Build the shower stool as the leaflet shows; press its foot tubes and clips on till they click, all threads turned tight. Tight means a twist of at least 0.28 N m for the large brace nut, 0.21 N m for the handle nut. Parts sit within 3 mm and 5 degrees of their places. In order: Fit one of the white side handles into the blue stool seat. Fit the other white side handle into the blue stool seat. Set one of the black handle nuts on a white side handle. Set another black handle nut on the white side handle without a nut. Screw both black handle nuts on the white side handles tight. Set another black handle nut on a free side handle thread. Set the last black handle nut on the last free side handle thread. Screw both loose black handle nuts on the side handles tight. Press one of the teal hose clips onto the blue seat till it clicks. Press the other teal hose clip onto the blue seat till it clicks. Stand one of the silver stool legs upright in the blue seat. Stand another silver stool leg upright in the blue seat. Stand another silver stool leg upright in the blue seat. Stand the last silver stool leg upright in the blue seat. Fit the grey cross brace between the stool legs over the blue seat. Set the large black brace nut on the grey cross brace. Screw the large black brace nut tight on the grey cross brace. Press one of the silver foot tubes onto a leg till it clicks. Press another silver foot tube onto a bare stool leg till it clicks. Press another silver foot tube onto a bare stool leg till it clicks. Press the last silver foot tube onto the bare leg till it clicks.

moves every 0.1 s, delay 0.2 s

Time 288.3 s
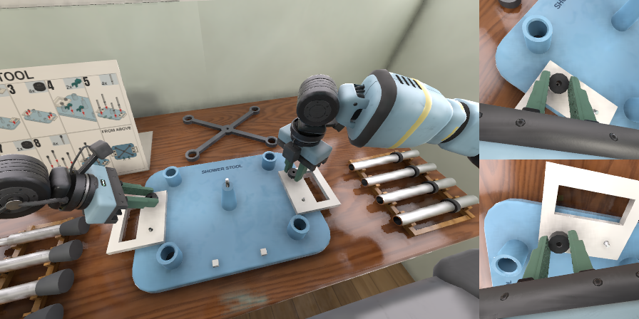C549 R534602329500600500559500419026e607550303 L448600311552577538558500419026e367548235

hold
hold
L500500500
hold
hold
hold
hold
L500500500500500500520
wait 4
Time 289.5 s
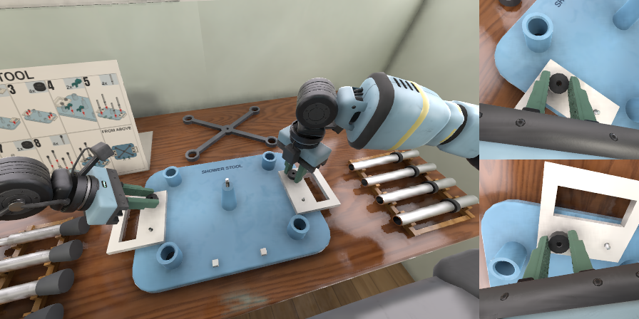C549 R534603328500600500559500419026e607550303 L448600311552576538558500419026e367548235

hold
hold
hold
L500500501499496501500
L500499501498490502500
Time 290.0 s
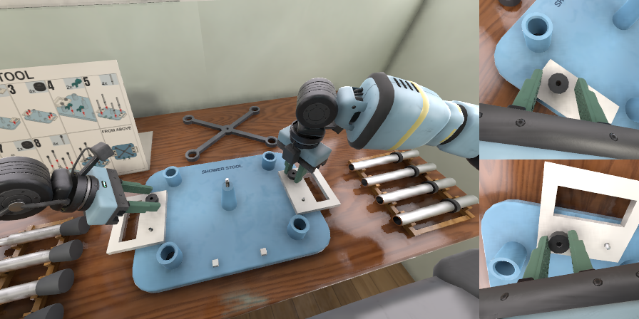C549 R534603328500600500559500419026e607550303 L448600311552576538558500419046e367548235

L501499500496483504500
L500499501494475506500
L499499501491468507500
L498500501489463507500
L498500500486459506500
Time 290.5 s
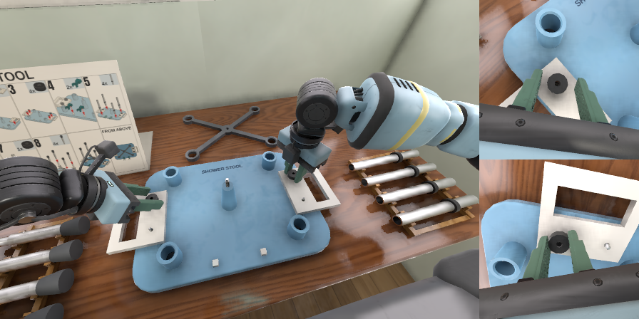C548 R534603328500600500559500419026e607550303 L448600311530584545584499445046e370546241

L498501500483456504500
L498501499482454502500
L498501498481453499500e527496530
L499501498482452496500
L500501498484452494500
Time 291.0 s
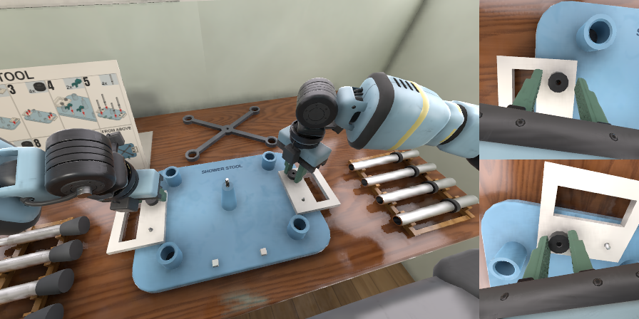C549 R534603328500600500559500419026e607550303 L447600311495596526597499523046e383544259

L501502498487453492500
L501502499491453492500e504505503
L500502500495453494500
L500502500498453496500
L500503500499456498500
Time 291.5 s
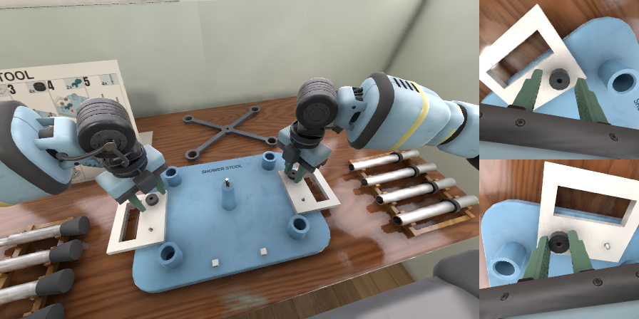C549 R534603328500600500559500419026e607550303 L447601310498600501544500590046e388547263

L500502500500464499500
L500501500500475500500
L500501500500488500500
hold
hold
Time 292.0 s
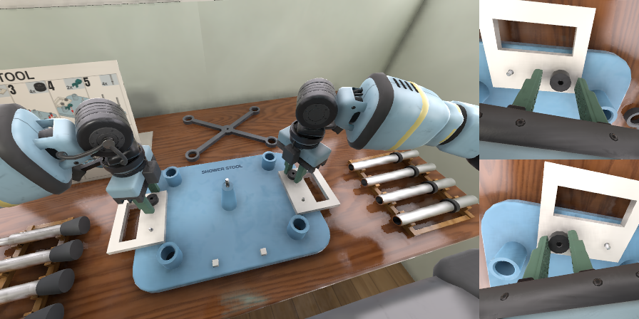C548 R534603329500600500559500419026e607550303 L447602310500600500489500599046e387549262

L500500500500500500500
hold
L500501501
L499503501
L499504501500500500460
L499503501500500500460
L500501500500500500461
hold
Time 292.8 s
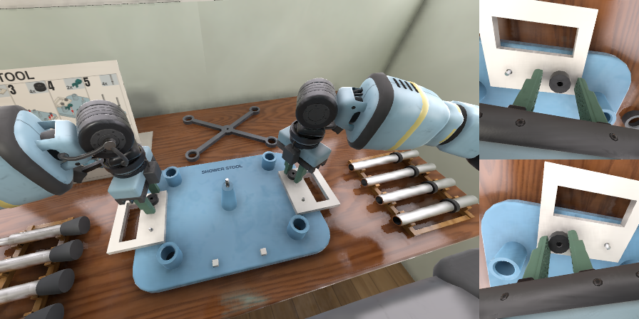C549 R534603329500600500559500419026e607550303 L447603310500600500489500599032e387550262

hold
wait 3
R500501500501516500500 L500501500500523500500e500496501
R500501500501532500500 L500501500500547500500
R500501500501539500500 L500501500500557500500
R500501500500539501500 L500501500500558499500
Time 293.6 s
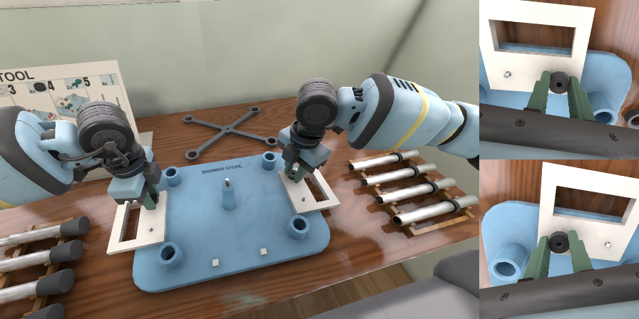C548 R534602328500600500546500411026e607550303 L447602310500600500512500599025e387548262

R500501501501540501500e500500499 L500501500500558499500e500497500
R500501501501540500500 L500501500500558499500
R500501501501540500500 L500501500500558499500
R500501500501539500500 L500501500500558499500
R500501500501539500500e500500500 L500501500500558499500e500497500
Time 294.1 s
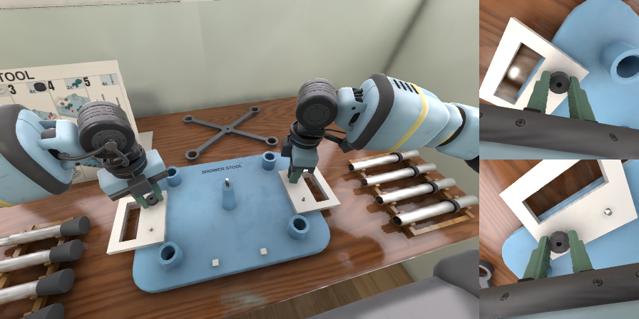C548 R534603329500600500476500403026e607552303 L447603310500600500593500538025e387548263

R500501500501539500500 L501501500500558499500
R500501500501539500500 L501501500500558499500
R500501500501539500500 L501501500499558499500
R500501500501539500500e500500500 L501501500499558499500
R500501500501539500500 L501501500499558498500
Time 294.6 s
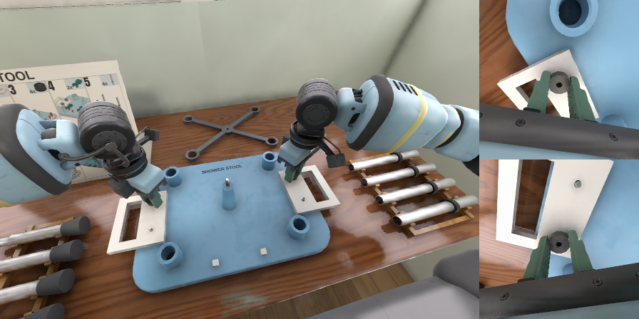C549 R534603329500600500418500443026e607553302 L447603310499600501578501437025e387547263

R500501500501539500500 L501501500499558498500e501497501
R500501500501539500500 L501501500499558499500
R500501500501539500500 L501501500499558499500
R500501500500539500500 L501501500499558499500
R500501500500539500500e499500501 L501501500499558499500
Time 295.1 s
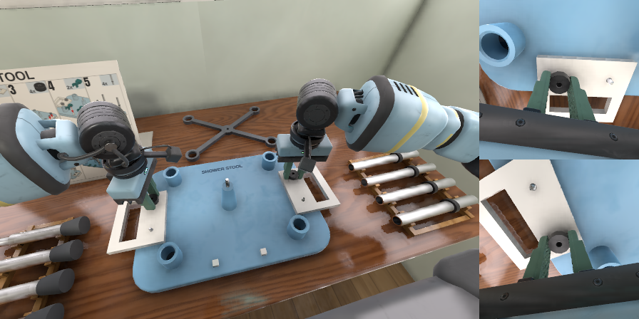C549 R534603329500600500401500512026e607554302 L447603311499600501483501402025e387546262

R500501500500539500500 L501501500499558499500e501498501
R500501500500539500500 L501501499499558499500
R500501500500539500500 L501501499499558499500
R500501500500539500500 L501501499499558499500
R500501500501539500500 L501501499499558499500e501498501
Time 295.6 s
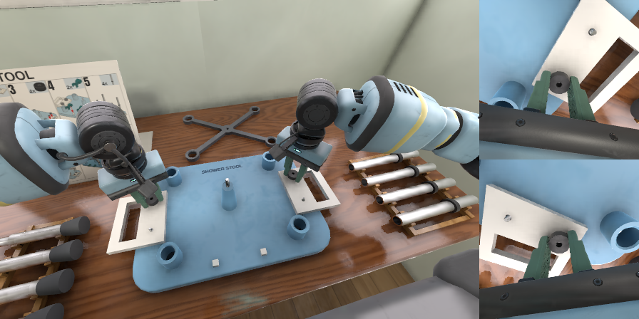C549 R534603328500600500433500575025e607554302 L447603311500600501405500468025e387545262

R500501500501539500500 L501501499499557500500
R500501500501537500500e500501500 L500501499499554500500
R500501500500523500500 L500501499499535500500
R500501500500508500500 L500501499499513500500
hold
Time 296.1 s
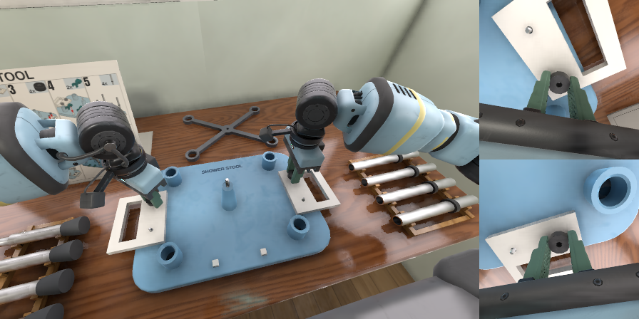C549 R534603328500600500496500600025e606555302 L447603310500600501422499563025e387545262

hold
R500501500500499500511 L500501499499499500511
R500501500500495500500 L500501499499495500500
R500501500500474500500 L500500500499474500500
R500501500500452500500 L500500501499453500500
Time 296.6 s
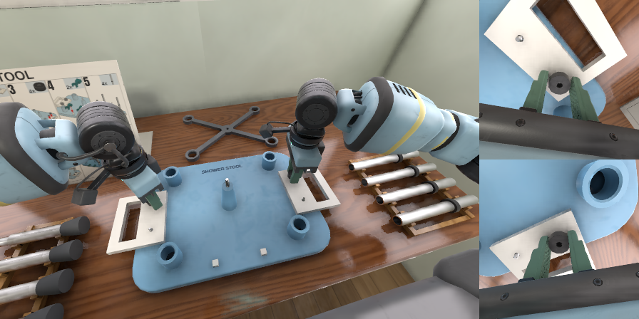C549 R534603328500600500496500600025e606555302 L447603310500600500424500564036e387545262

R500501500499442500500e501495500 L500500500500442501500e500499500
R500500500499440500500 L500500500500440501500
R500499500500440500500 L500499500500440500500
R500500500499440500500 L500501500500441500500
R499500501499440500500e500495501 L500500500500441501500e500499500
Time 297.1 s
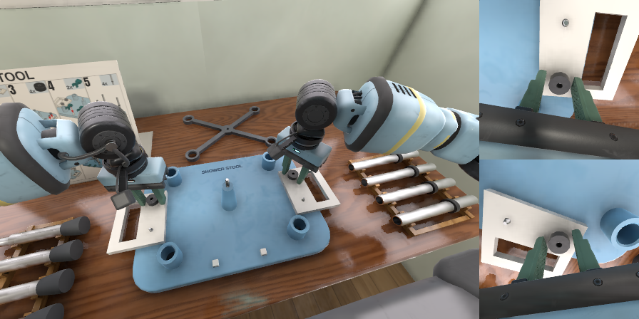C549 R534603328500600500414500551036e607554302 L447603310500600500404500471036e387546262

R499500500499440500500 L500500500500440501500
R500499500500440500500 L500499501500440500500
R500500500500440500500 L500500500500440500500
R500500500499440499500e500496501 L500500500500440501500
R500500500499440499500 L500500500500440501500e500499500
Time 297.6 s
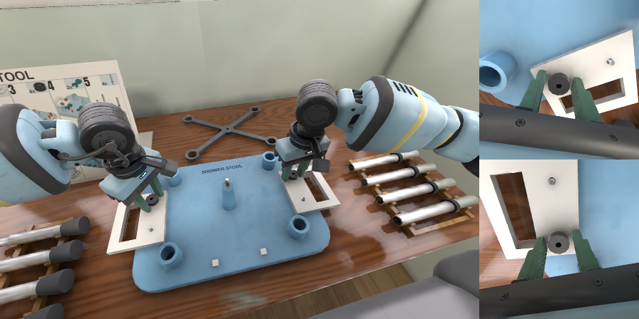C549 R534603329500600500416500446036e607553302 L447603310500600500483500402036e387547262

R500500500499441500500 L500500500500440500500
R500500500499440500500 L500500500500440500500
R501500500500440500500 L500501500499440501500
R500500500500440500500e501497500 L500500500500440501500e500499501
R500500500499440499500 L500500500500440501500
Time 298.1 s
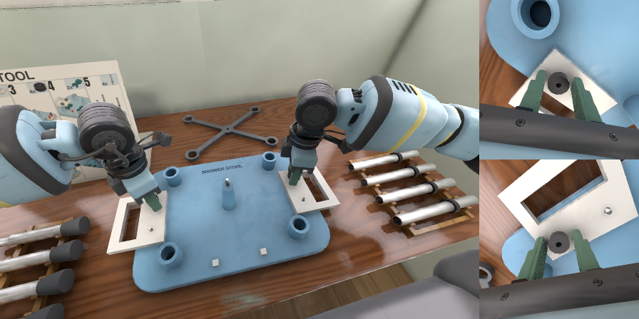C549 R534603328500600500510500400036e607552303 L447603310500600500580500440036e387548262

R500500500499440499500 L500500500500440500500
R500500500499440500500e500497500 L500500500500440500500
R500500500499440500500 L500500500500441501500
R500499500500441500500 L500500500500441501500
R500500500500441500500 L500500500499440501500e500500500
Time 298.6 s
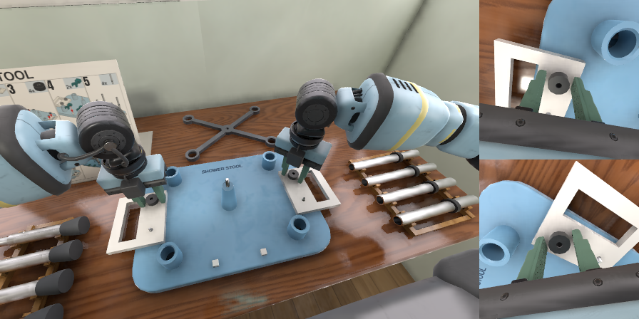C549 R534603328500600500593500464036e607550303 L447603310500600500590500544036e387548262

R500500500499440500500 L500500500500440500500
R500500500499440500500e501496500 L500500500500440500500
R500501500499440500500 L500501500500440501500
R500500500500444500500 L500500500499444501500
R500500501500464500500 L501500500500464500500
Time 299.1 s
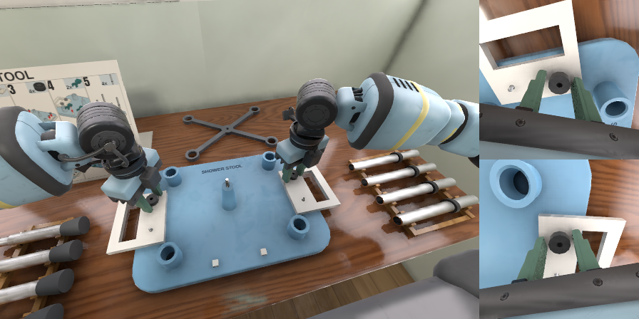C549 R534603328500600500574500567036e607549303 L447603310500600500501500600036e387549262

R500500500500490500464 L500500500500490500464
R500500500500522500500e500498500 L499500500500522500500e500496500
R500500500500547500500 L500500500500547500500
R500500500501558500500 L500500500500558499500
R500500500501560500500e500501500 L500500500500560499500
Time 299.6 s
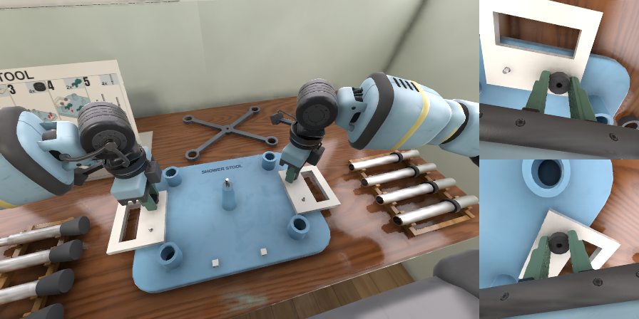C549 R534603329500600500576500565025e607549303 L447603310500600500503500600026e387549262

R500500500501560500500 L500500500500560499500
R500500500501560500500 L500500500500560499500e499496500
R500500500501560500500e500501500 L500500500500560499500
R500500500501560500500 L500500500500560499500
R499500500502560500500 L500500500501560499500
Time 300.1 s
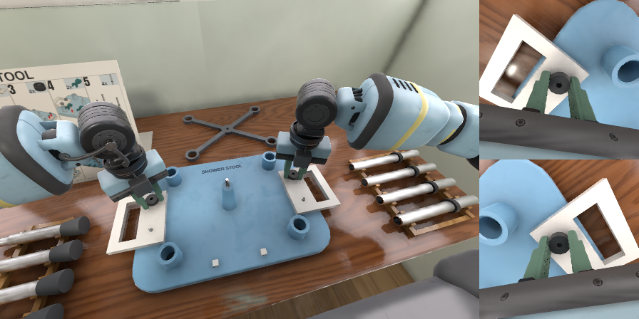C549 R534603328500600499592500461025e607550303 L447603310500600499591501542026e387547262

R499500500502560500500e500501500 L501500501501560499500
R499500500501560500500 L501500501500560498500
R499500500501560500500 L501500500500560498500e500498500
R499500500502560500500 L501500500500560498500
R499500500502560500500e500501500 L501500500500561498500
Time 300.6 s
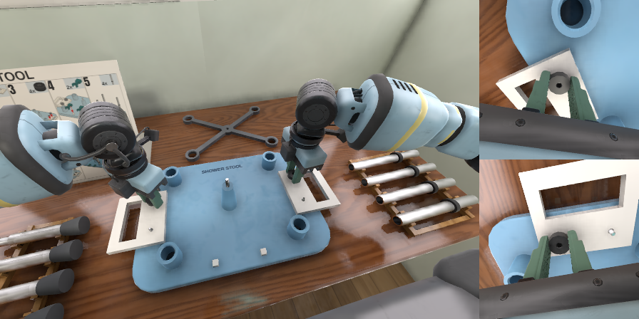C549 R535603328500600499507499400025e607551303 L447603310499600500578501438026e387547262

R499500500502560500500 L501500500500560498500
R499500501502560500500 L501500500499560499500e501497501
R499500501502560500500 L501500500499560499500
R499500501502560500500e500501500 L501500500499560499500
R499500501502560500500 L501500500499560499500
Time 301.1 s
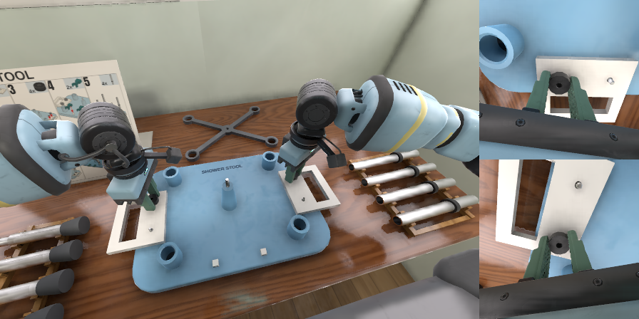C549 R534603328500600499414499449025e607553302 L447604310499600500480500402026e387546262

R499500501502560499500 L501500500499561499500e501497501
R500500501502560499500 L501500500499561499500
R500500501502560499500e500502500 L501500500499560499500
R500500501501560500500 L501500499500560499500
R500501501501560500500e500501500 L501500499500560499500
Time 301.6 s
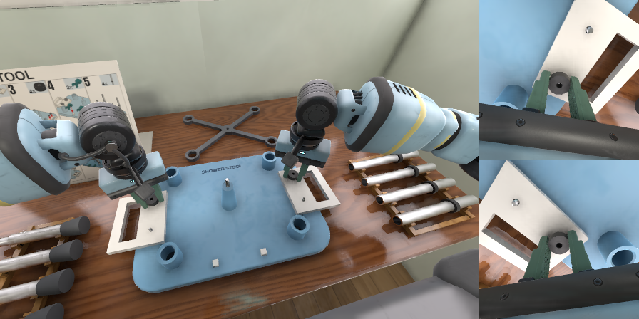C549 R534603328500600499416500554025e607554302 L447603310500600500403500475026e387545263

R500501501501560499500 L500500499500560499500
R500501501501556500500 L500500500500556499500e500497500
R500501500501536500500 L500500500500536499500
R500500500501514499500
hold
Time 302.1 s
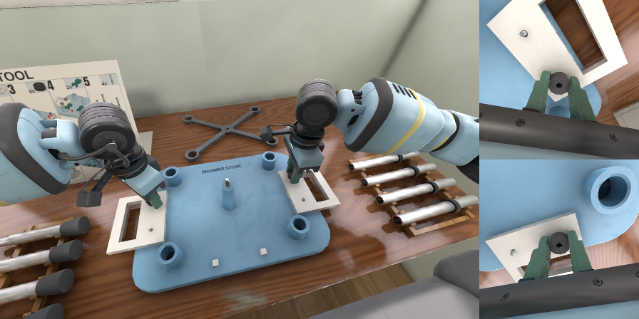C549 R534603328499600499497501600025e607555302 L447603310500600500424499565026e387545263

hold
R500500500501499500511 L500500500499500500510
R500500500501495500500 L500499500499495500500
R501500500500475499500 L500499500500475499500
R501500500500453499500e500496501 L500500500500453500500
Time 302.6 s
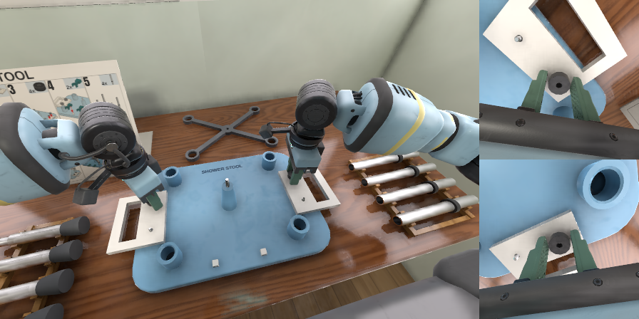C549 R534603328500600500496500600036e607555302 L447603310499600500423500564036e387545263

R500500501500442500500 L500501499500443500500
R500500501499441500500 L501500499500441501500e500499500
R500500500499441500500 L500500500500440501500
R500500500499440500500 L500500501500440500500
R500500500499440500500e499495501 L500501500500440500500
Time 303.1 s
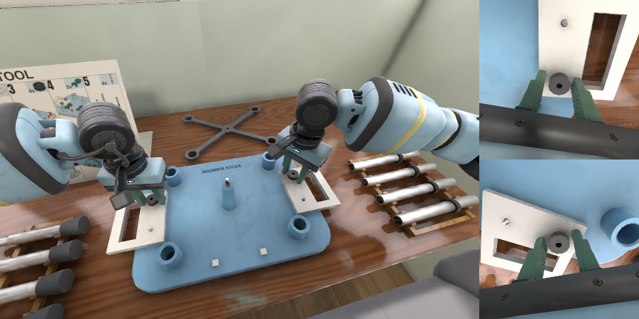C549 R534603329500600500415500552036e607554302 L447603310500600500404500472036e387545263

R499500500499440500500 L500500500500440500500
R500500500500440500500 L500499500500440501500
R500500500500440500500 L500500500500440501500e500499500
R500500500499440499500 L500500500500440500500
R500500500499440499500e500495501 L500500500500441500500
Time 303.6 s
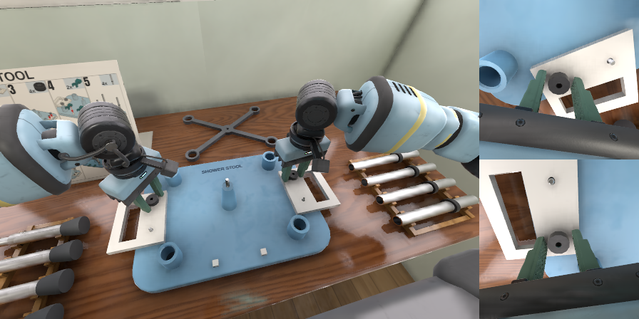C549 R534603329500600500415500447036e607553302 L447603310500600500482500402036e387546263

R500500500499440500500 L500500500500440500500
R500499500500441500500 L500500500500440501500
R500500500500441500500 L500500500500440501500e500499500
R500500500499440500500 L500500500500440500500
R501500500499440499500e501497500 L500500500500441500500
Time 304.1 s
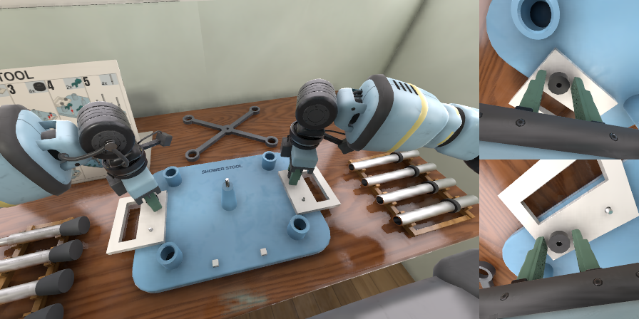C549 R534603328500600500509500400036e607551303 L447603310500600500580500440036e387547262

R500500500499440499500 L500500500499441501500
R500500500499440500500 L500500500499440501500
R500500500499440500500e501496500 L500500500500440500500e500500500
R500500500500440500500 L500500500500440501500
R500499500500440500500 L500500500500440501500
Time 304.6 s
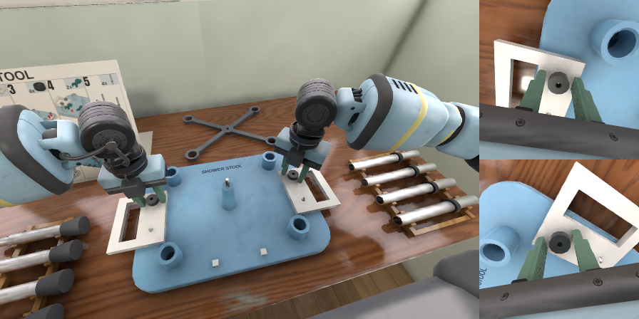C549 R534603328500600499593500464036e607550303 L447603310500600500590500544036e387548262

R500501500499441500500 L500500500500441501500
R500501500499440500500e500496500 L500500500500440500500
R500500500499440500500 L500500500500440500500
R500499500500444500500 L500500500500444501500e500500500
R500500500500465500500 L500501500500465501500
